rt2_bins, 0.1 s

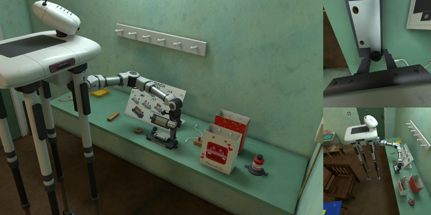R 535 -477 824, 0 0 -100, 99 16 0, 37. Base. Camera -727 -1129 1834, 75 44 -50, 53 -85 4

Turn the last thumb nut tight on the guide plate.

0 128 128 128 128 128 164 152 128 128 128
